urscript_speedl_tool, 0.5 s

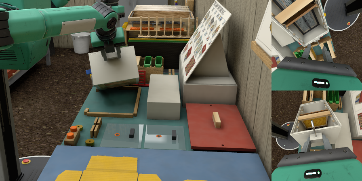R -86 345 1231, 8 78 63, 98 -16 8, 40. L -101 325 1502, 2 100 -3, -80 4 60, 42. Base. Camera 1344, 0 36 93, 100 0 0

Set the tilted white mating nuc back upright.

speedl(in_tool([-0.047, -0.021, 0.007, -0.03, 0.12, 0.18]), a=5) # right
rq_move(190) # right
speedl(in_tool([-0.156, 0.106, 0.063, -0.06, -0.02, -0.84]), a=5) # left
rq_move(158) # left
set_base([0.000, 0.000, 0.000])
